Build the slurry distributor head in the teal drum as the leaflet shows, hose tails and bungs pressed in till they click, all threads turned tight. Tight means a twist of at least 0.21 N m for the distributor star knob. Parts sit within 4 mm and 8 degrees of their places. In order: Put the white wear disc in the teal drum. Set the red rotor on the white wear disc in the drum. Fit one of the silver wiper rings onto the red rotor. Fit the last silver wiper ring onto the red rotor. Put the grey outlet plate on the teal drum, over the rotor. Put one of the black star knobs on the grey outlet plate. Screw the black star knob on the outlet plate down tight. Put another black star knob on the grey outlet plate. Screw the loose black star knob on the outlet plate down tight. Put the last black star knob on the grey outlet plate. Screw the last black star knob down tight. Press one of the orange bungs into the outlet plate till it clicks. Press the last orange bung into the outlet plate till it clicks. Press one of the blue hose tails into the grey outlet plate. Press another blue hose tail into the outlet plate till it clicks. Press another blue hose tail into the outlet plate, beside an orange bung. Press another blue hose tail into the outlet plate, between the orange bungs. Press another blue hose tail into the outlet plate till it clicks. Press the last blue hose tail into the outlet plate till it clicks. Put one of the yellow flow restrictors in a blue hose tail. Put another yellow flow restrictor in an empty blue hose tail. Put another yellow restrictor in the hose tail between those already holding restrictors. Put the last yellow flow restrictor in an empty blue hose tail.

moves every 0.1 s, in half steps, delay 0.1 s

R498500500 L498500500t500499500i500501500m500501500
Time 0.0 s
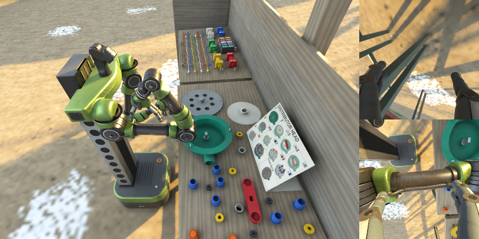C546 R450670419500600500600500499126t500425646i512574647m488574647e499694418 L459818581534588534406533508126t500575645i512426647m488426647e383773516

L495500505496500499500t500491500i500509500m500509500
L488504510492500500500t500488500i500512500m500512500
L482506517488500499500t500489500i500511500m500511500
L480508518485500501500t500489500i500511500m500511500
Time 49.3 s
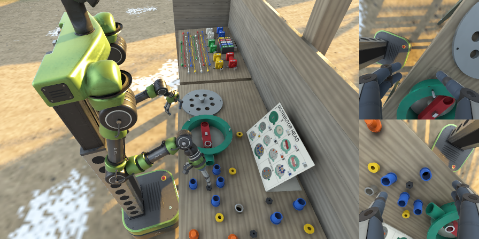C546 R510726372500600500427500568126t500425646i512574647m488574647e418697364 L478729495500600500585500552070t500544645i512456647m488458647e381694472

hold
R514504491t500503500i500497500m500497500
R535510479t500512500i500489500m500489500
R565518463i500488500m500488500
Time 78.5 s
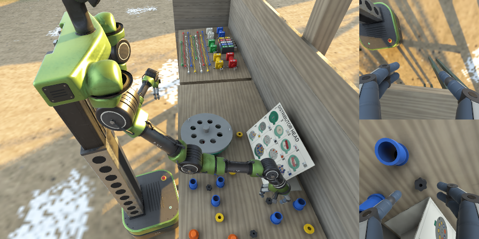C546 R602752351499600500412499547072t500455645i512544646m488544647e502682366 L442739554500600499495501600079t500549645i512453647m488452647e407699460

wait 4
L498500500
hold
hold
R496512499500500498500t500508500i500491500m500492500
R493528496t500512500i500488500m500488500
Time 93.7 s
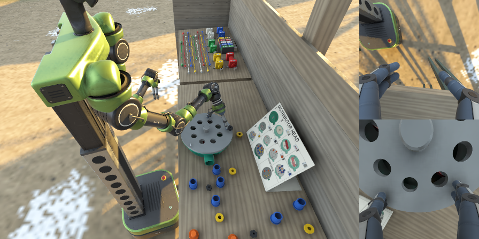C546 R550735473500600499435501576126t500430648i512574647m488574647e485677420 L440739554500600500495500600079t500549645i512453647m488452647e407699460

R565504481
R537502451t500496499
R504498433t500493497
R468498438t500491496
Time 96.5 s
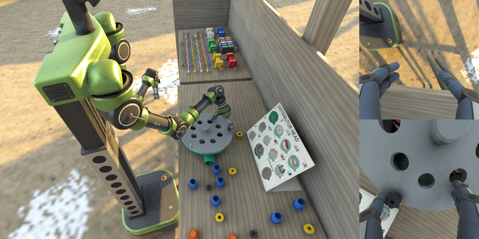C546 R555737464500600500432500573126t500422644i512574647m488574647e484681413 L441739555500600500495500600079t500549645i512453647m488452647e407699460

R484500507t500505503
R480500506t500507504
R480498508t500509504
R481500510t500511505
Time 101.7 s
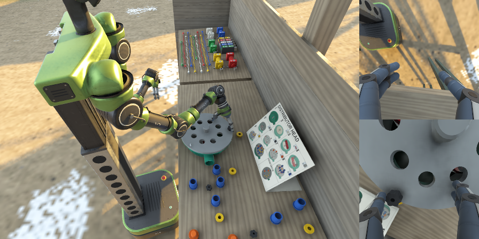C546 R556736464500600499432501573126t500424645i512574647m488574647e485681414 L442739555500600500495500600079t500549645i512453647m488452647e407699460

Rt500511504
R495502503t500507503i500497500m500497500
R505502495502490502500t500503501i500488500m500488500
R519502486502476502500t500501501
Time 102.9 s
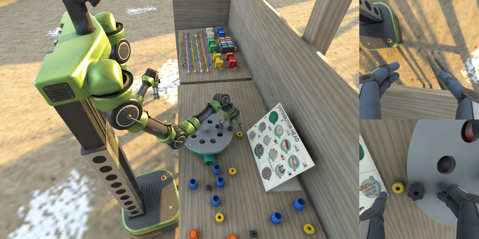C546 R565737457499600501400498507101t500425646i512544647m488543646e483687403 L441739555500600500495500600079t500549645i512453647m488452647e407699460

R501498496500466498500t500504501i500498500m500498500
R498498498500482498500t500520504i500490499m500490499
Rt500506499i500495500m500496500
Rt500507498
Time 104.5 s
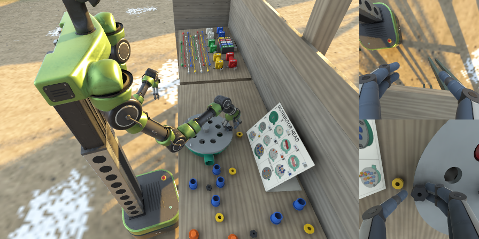C546 R566737456500600501401500486032t500471646i512521647m488520647e482689400 L441740555500600500495500600079t500549645i512453647m488452647e407699460

Rt500512500
Rt500503499i500495499m500495499
Rt500514494i500484495m500483495
Rt500527485i500472489m500472489
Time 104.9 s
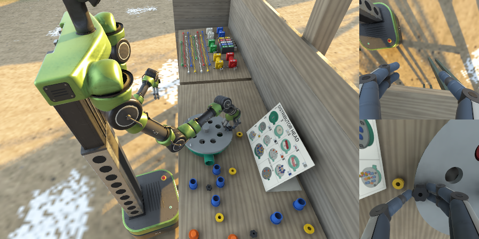C546 R567737456500600501401500486024t500479645i512521647m488520647e482689400 L441740555500600500495500600079t500549645i512453647m488452647e407699460

R498496498t500534479i500468485m500467485
hold
Rt500535479i500468484m500467484
Rt500534480i500468485
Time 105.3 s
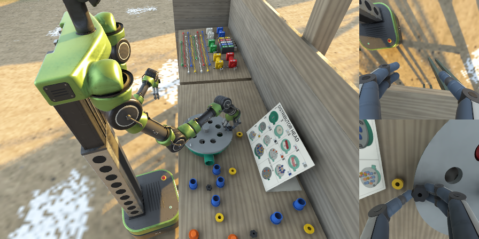C546 R566737456499600500401499486021t500480644i512518646m488519646e482689400 L441740555500600500495500600079t500549645i512453647m488452647e407699460

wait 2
R499492496498516498500
R499490496499532496500
R499490496499544496500
R499490496501548496500
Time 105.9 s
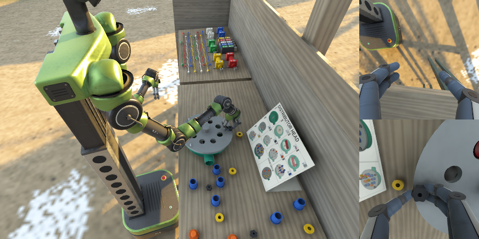C546 R566737456500600500400500496021t500480644i512518646m488519646e482688401 L441740555500600500495500600079t500549645i512453647m488452647e407699460

R499490496500550498500
R499492496500552498500
R499492496500552498500
R499492496500550498500
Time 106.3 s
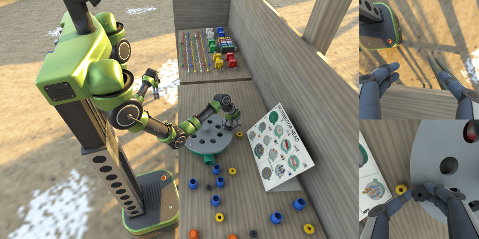C546 R566737456500600500403500523021t500480644i512518646m488519646e484686404 L441740555500600500495500600079t500549645i512453647m488452647e407699460

R499492496500550498500
R499492494500550498500
R499492494498550498500
R499492494498552498500
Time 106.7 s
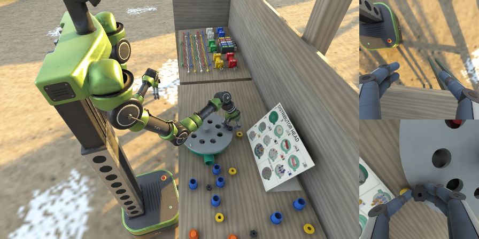C546 R566737456500600500411500546021t500480644i512518646m488519646e486684406 L441740555500600500495500600079t500549645i512453647m488452647e407699460

R499492496498552500500
R499492494500552500500
R499492494500550500500
R499492494500550498500t500533481i500468484m500467483
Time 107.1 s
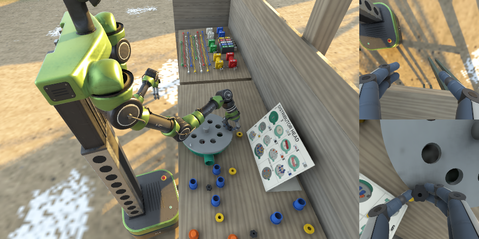C546 R566737456500600500430500572021t500480644i512519646m488519646e490680411 L441740555500600500495500600079t500549645i512453647m488452647e407699460

R497492493498550498500
R497492493498552498500
R499492494500552500500
R499492494500552500500
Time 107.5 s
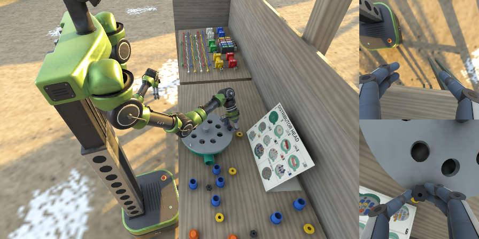C546 R566737456501600500453500588021t500480644i512519646m488519646e493676414 L441740555500600500495500600079t500549645i512453647m488452647e407699460

R497492493500550500500
R497492493498550500500
R497492493500550500500
R497492493500552500500
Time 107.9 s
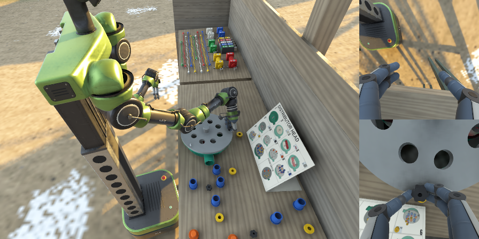C546 R566737456501600500476500597021t500480644i512519646m488519646e496672416 L441740555500600500495500600079t500549645i512453647m488452647e407699460

R497492493500552500500
R497492493500550500500
R497492493498536500500
hold
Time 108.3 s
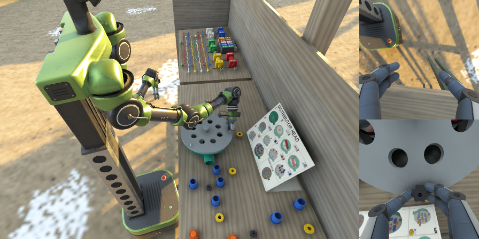C546 R566737455501600500506499600021t500480644i512519646m488519646e501667418 L441740555500600500495500600079t500549645i512453647m488452647e407699460

hold
hold
hold
hold
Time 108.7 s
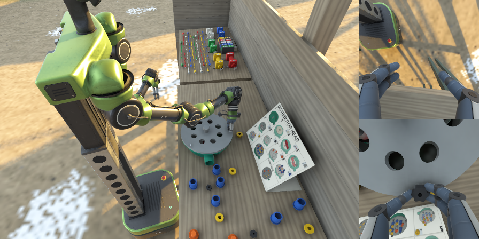C546 R566737456501600500512500599021t500480644i512519646m488519646e502666418 L441740555500600499495500600079t500549645i512453647m488452647e407699460

Rt500518493i500482493m500482493
R499494494t500499500i500499500m500499500
R499492494t500499500i500501500m500501500
Rt500498500i500502500m500502500
R497494495t500497499i500502499m500503499
R497496495502498502500t500491500i500508499m500509499
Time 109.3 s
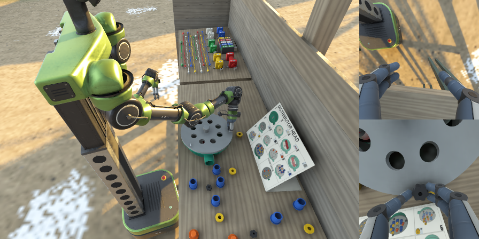C546 R566736455502600499512500599026t500478644i512522647m488522647e502665418 L441740555500600500495500600079t500549645i512453647m488452647e407699460

R498498498502488502500t500491501i500510499m500511499
R498498498501474504500i500510500m500509500
R498498500500450502500t500496501i500504500m500504500
R498498500500428502500t500498501
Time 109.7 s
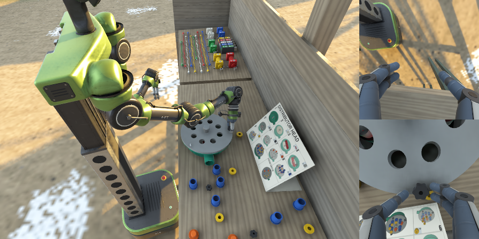C546 R566736455500600500507500600044t500470645i512531646m488531646e502666418 L442740555500600500495500600079t500549645i512453647m488452647e407699460

R498498500500414500500i500499500m500499500
R498498500500406500500
R498498500500404500500
R498498498498404500500
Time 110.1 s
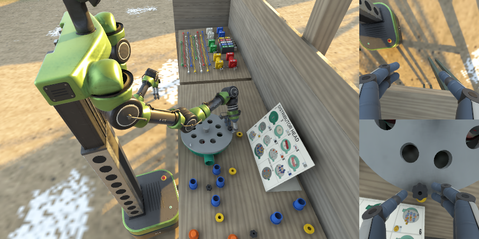C546 R566736456499600500464499593047t500468645i512532647m488532646e496673415 L441740555500600500495500600079t500549645i512453647m488452647e407699460

R499498496498406498500
R499498496500406498500
R498498498500406498500
R498496498500404498500
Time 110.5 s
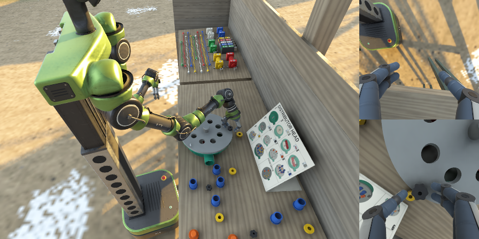C546 R566736456499600500418499557047t500468645i512532647m488531646e487683408 L441740555500600500495500600079t500549645i512453647m488452647e407699460

R498498498500404498500
R499498496500404498500
R499498496500406498500
R499498496500408498500
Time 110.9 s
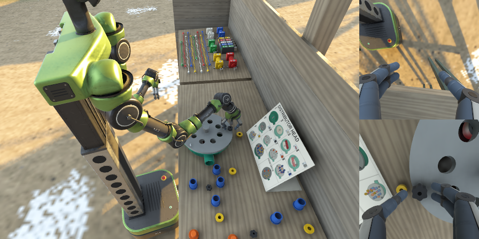C546 R566736456499600500401499513047t500468645i512532647m488531646e483687403 L441740555500600500495500600079t500549645i512453647m488452647e407699460

R498498498500422498500
R500498498500442498500
R500498498500464500500
hold
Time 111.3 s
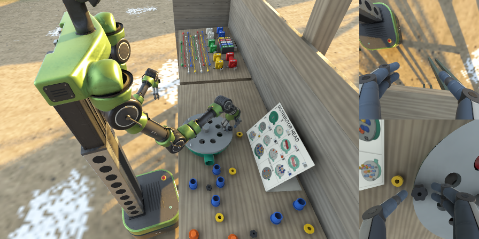C546 R566736456500600499406500466047t500468645i512532647m488531646e481689398 L441740555500600500495500600079t500549645i512453647m488452647e407699460

hold
R498498498
hold
hold
R498502500502500498500t500508500i500492500m500492500
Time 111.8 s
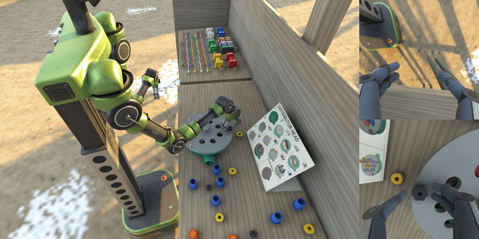C546 R567736456499600499408499461047t500468645i512532647m488531646e482689398 L441740555500600500495500600079t500549645i512453647m488452647e407699460

R498504500t500512500i500488500m500488500
R498504500t500512500i500488500m500488500
R498502500t500511500i500488500m500488500
Rt500504498i500498499m500498499
